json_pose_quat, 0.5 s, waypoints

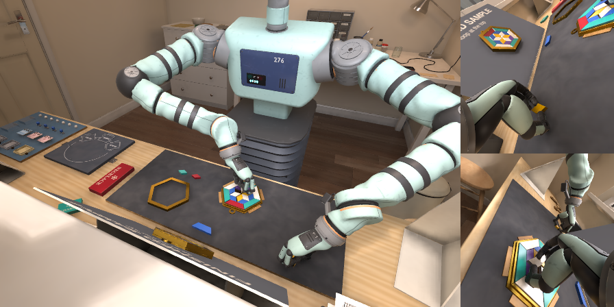R 390 34 17, 5 2 -100, 51 86 5, 6, tips 15 26 90, 15 51 92, 5 38 53. L 549 224 7, 2 -3 -100, -65 76 -3, 6, tips 15 -25 90, 15 -50 91, 6 -37 60. Base. Camera 891 210 543, -74 -33 -59, -41 91 1
{"right": {"position": [0.390, 0.034, 0.017], "rotation": [0.023, 0.267, 0.963, 0.019], "gripper": 0.006, "thumb": [0.015, 0.026, 0.090], "index": [0.015, 0.051, 0.092], "middle": [0.005, 0.038, 0.053]}, "left": {"position": [0.549, 0.224, 0.007], "rotation": [0.006, -0.347, 0.938, -0.016], "gripper": 0.006, "thumb": [0.015, -0.025, 0.090], "index": [0.015, -0.050, 0.091], "middle": [0.006, -0.037, 0.060]}, "base": [0.000, 0.000, 0.000]}

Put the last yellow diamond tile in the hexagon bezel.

{"right": {"position": [0.390, 0.034, 0.016], "rotation": [0.013, 0.270, 0.963, 0.016], "gripper": 0.011, "thumb": [0.014, 0.022, 0.090], "index": [0.014, 0.055, 0.091]}, "left": {"position": [0.550, 0.224, 0.007], "gripper": 0.000, "thumb": [0.015, -0.031, 0.088], "index": [0.016, -0.044, 0.089], "middle": [0.006, -0.037, 0.055]}}
